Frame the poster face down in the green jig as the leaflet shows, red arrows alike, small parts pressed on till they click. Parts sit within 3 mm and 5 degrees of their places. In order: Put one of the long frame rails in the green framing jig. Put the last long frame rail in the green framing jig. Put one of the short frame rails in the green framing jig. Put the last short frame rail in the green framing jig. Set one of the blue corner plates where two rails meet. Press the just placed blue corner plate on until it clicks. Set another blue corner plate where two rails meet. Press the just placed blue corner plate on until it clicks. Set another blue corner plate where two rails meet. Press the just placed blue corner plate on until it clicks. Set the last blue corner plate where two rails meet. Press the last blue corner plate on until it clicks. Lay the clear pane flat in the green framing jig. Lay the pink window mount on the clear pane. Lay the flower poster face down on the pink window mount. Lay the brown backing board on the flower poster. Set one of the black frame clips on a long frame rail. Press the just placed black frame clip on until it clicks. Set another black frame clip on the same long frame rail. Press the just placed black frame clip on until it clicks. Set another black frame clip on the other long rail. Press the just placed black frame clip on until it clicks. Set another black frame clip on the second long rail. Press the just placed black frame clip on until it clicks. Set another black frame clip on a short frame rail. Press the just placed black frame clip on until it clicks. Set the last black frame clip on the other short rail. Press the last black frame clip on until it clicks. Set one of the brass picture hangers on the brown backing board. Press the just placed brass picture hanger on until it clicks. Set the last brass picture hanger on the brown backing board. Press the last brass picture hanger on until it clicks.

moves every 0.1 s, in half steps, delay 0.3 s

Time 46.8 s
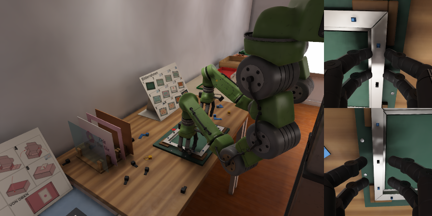C526 R553650519498600498444497417030t519477646i518523647m482523646r482477646e606615472 L520661456502600503443503418015t519515646i518484646m482484646r482515646e555621390

Lt500505500i500495500m500495500r500505500
Li500495500m500495500r500506500
Lt500504500r500504500
R502498500500502500500 L500496498
R510496512502512500500 L500486498r500501500
R519492528504528503500e503496505 L498472498500498500500e498498502
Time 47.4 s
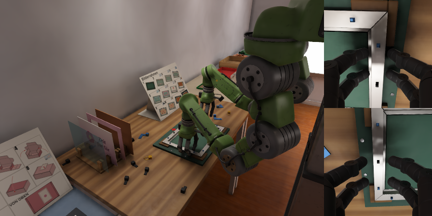C526 R553650519498600498444497417030t519477646i518523647m482523646r482477646e606615472 L520661456502600503443503418027t519522647i518478647m482478646r482522646e555621390

R534490551506550503500 L488456486500494500500
R546490571508568503500 L473446471500486500500
R552494584508580503500 L452452449498476500500
R556500587510584502500 L433466429498468500500
R552510582510578500500 L419480417500464500500
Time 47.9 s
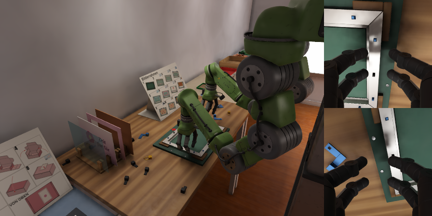C526 R558648528497600501423498436030t519477646i518523647m482523646r482477646e607614473 L518654454502600503446504416030t519523647i518477647m482477646r482523647e555620391

R544516573509568497500 L414492412500460502500
R530516550507548497500 L418504414498460502500
R517514527506528499500 L425510420498464502500
R508508510504514501500 L444510437498474502500
R504500501 L463508459498482502500
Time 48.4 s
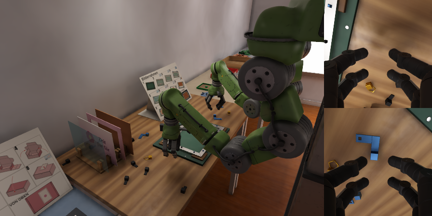C526 R571651550500600510400500501030t519477646i518523647m482523646r482477646e606619482 L498647434501600504475504403030t519523647i518477647m482477646r482523647e553614387

L481504478
hold
hold
L502500500
hold
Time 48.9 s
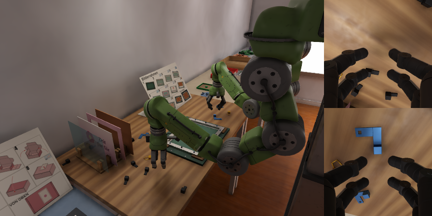C526 R573652553501599512401500511030t519477646i518523647m482523646r482477646e606621483 L487649422500600503493503400030t519523647i518477647m482477646r482523647e550615386

hold
hold
R501498496
hold
R500498498
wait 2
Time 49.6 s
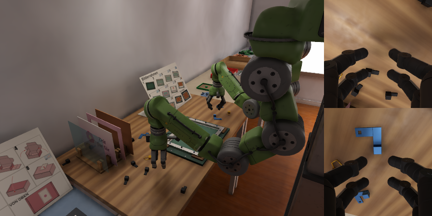C526 R573652553501599512401500510030t519477646i518523647m482523646r482477646e606621483 L487649422500600503493503400030t519523647i518477647m482477646r482523647e550615386

R502516500
R502534500
R502542500
R500540498t500502500i500497500m500498500r500502500
R500530498t500508500i500495500m500493500r500508500
R500520498t500510500i500495500m500490500r500510500
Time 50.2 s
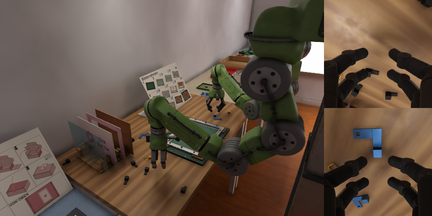C526 R573657553501599512401500510030t519477646i518523647m482523646r482477646e606622483 L487649422500600503493503400030t519523647i518477647m482477646r482523647e550615386

R502510498t500505500i500495500m500496500r500505500
R503504496t500503500i500495500m500496500r500504500
Ri500498500m500499500
Rt500507497i500490496m500490496r500511496
Rt500515493i500479490m500479490r500522490
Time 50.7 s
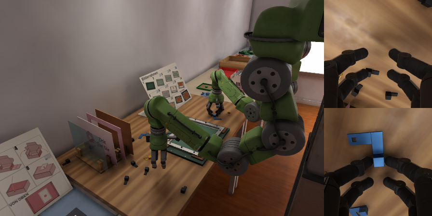C526 R573664553501599512401500510016t519485646i518517647m482516646r482485647e607624481 L487649422500600503493503400030t519523647i518477647m482477646r482523647e550615386

Rt500521489i500471484m500472485r500528484
Rt500519491i500473486m500480489r500519489
Ri500474487m500482491r500518490
Rt500517492i500475488m500483492r500517491
R500486500i500476489m500484492r500516492
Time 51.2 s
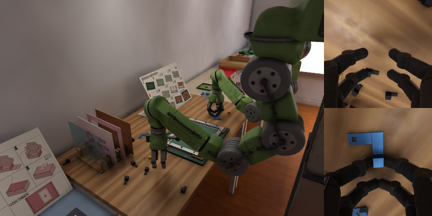C526 R573664553501599512401500510010t519488645i518514645m482506642r482495643e607624481 L487649422500600503493503400030t519523647i518477647m482477646r482523647e550615386

R500470498t500516493i500477489m500485492r500515492
R499450496500498500500t500515494i500478490m500486493r500514493
R496436487500496500500t500514494i500479491m500487494r500513493
R486436467500490500500t500513494i500481492m500489495r500512494
R473448445498482500500t500511495i500483493m500491496r500509496
R461464420498476500500t500510496i500485494m500493497r500507497
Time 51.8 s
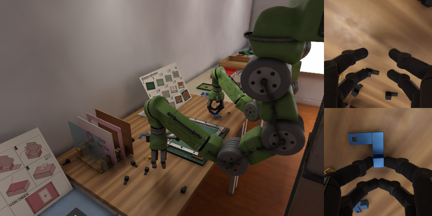C526 R573658553501599512400500510010t519488646i518514646m482506643r482495643e606623482 L487650422500600503493503400030t519523647i518477647m482477646r482523647e550615386

R452476402498470500500t500509496i500487495m500494497r500506497
R449482396498468500500t500508497i500488496m500495498r500505498
R449486396498468500500t500507497i500489496m500496499r500504498
R449492396496468499500i500490496m500497499r500503498
R448494393496466499500i500491497m500498499r500503499
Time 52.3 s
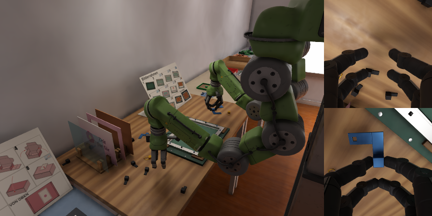C526 R564645536499599512400500491011t519488646i518515646m482506643r482494644e607618474 L487650422500600503493503400030t519523647i518477647m482477646r482523647e550615386

R448498393498466500500t500506498r500502499
R448500393498466500500i500492497m500499499
R448502393496468501500t500505498r500502499
R450506394496468501500m500499500
R450510394498466500500r500501500
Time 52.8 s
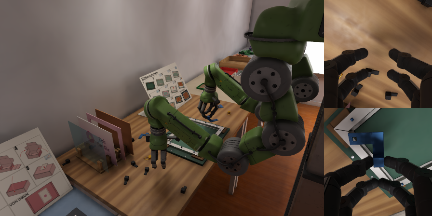C526 R550643507497599511408501462011t519488646i518515646m482507644r482494644e611615465 L487649422500600503493503400030t519523647i518477647m482477646r482523647e550615386

R448510393498466500500
R448514393496466499500
R449518396496468499500i500493498
R454520405498472502500
R462522418498474502500t500505498i500494498m500500499r500500499
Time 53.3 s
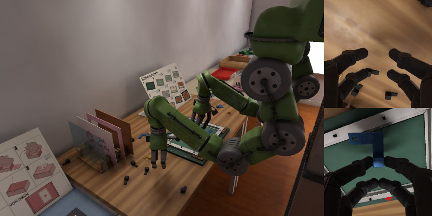C526 R536645479495600508424501435012t519487646i518515646m482507644r482493644e608615463 L487649422500600503493503400030t519523647i518477647m482477646r482523647e550615386

R474520443498482502500t500504498i500494498m500501500
R486516467498490500500
R495508485t500506498i500491497m500498500r500502500
R501502496498498502500t500509496i500487494m500493497r500507497
Rt500512495i500483493m500489495r500510496
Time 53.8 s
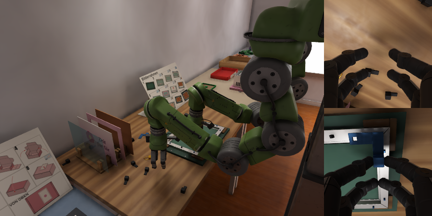C526 R524650456494600506442501419012t519487646i518515646m482508644r482493644e598618460 L487650422500600503493503400030t519523647i518477647m482477646r482523647e550615386

Rt500510495i500485494m500492496r500508496
Rt500510496i500486495m500493497r500507497
Ri500487496m500494498r500506498
R502500500t500509497
R502500502i500487496m500495498r500505498
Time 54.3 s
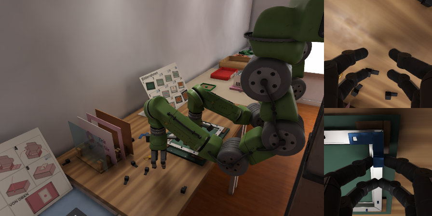C526 R523651454493600505444500417011t519488646i518515646m482506643r482495643e598619459 L487650422500600503493503400030t519523647i518477647m482477646r482523647e550615386

Rt500507498i500489496m500496499r500504499
Rt500505498i500492497m500499500r500501500
Rt500504498i500494497m500501500r500499500
Rt500503498i500496498m500502500r500498500
R504504501t500502499i500497499m500503501r500497501
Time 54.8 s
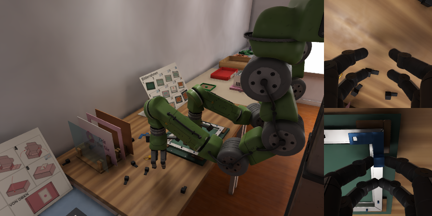C526 R523651454493600505444500417011t519488646i518515647m482507644r482494644e598619459 L487650422500600503493503400030t519523647i518477647m482477646r482523647e550615386

R504514503502502500500r500497501
R502518502t500506498i500492497m500497499r500502499
R502516500t500508497i500488496m500493497r500507497
R502514500t500504499i500494498m500497499r500504499e504500501
R502512500t500499500i500501500m500502501r500498501
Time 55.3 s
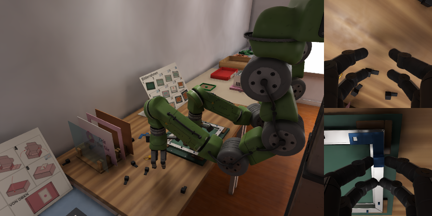C526 R523653454493600505443500418013t519487646i518516647m482510645r482491645e598620459 L487650422500600503493503400030t519523647i518477647m482477646r482523647e550615386

R502508500t500498500i500502500m500504501r500496501
R502504500t500498500i500502500m500504501r500496501
Rt500497500i500502500m500504500r500496500
Rt500497500i500503500m500504500r500496500
Rt500495500i500504500m500507501r500493501
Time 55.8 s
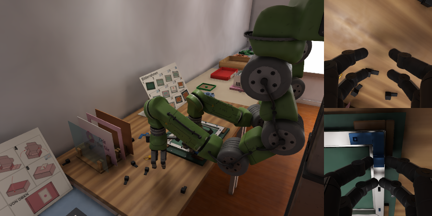C526 R523657454493600505443501418014t519486647i518517647m482509645r482492645e599621459 L487650422500600503493503400030t519523647i518477647m482477646r482523647e550615386

Ri500501500m500507501r500492501
Rr500494501
R501492496r500496501
R499478494m500502501
R493476484
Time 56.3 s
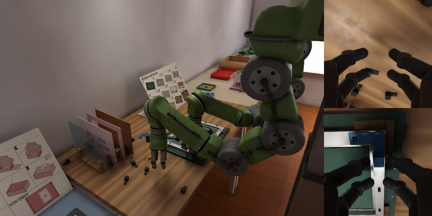C526 R523657455493600505443501418023t519481647i518521647m482516646r482484645e599621459 L487650422500600503493503400030t519523647i518477647m482477646r482523647e550615386

R483486473
R484496475r500499500
R494502489
R504510501
R509518506
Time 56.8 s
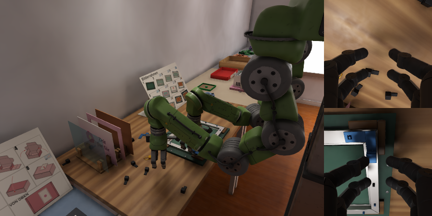C526 R521653451493600506443501418023t519480647i518520647m482520647r482481646e596619458 L487650422500600503493503400030t519523647i518477647m482477646r482523647e550615386

R511528508
R511536508
R511536506t499495503
Rt499491505
R506532501t499489507
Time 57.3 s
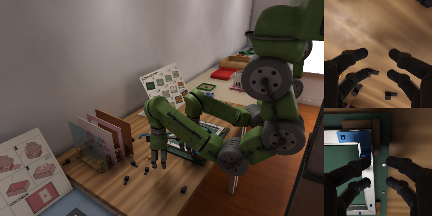C526 R520654450493600506443501418019t519484644i518520647m482520647r482480646e595620458 L487649422500600503493503400030t519523647i518477647m482477646r482523647e550615386

R506530501t500487508
Rt500486509
R506520501t500484509
R504502501t500483509
R504494503500502500500t500482507 L503500507500502500500
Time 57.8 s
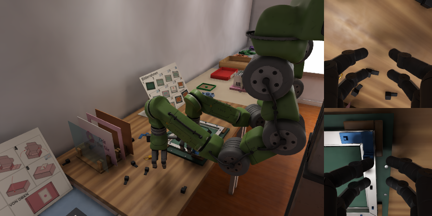C526 R521655451494600505443501418016t518487642i518520647m482520647r482480646e595620458 L487649422500600503493503400030t519523647i518477647m482477646r482523647e550615386

R509492508t500483505 L515498519500508500500
R520486524502506502500t500487502e510504502 L530496538500516500500e510490502
R531472542501514504500t500502498 L545496555500524500500
R543472558500522502500t500510496 L545498555500524500500
R551486570500528500500t500511496 L533498542502520500500
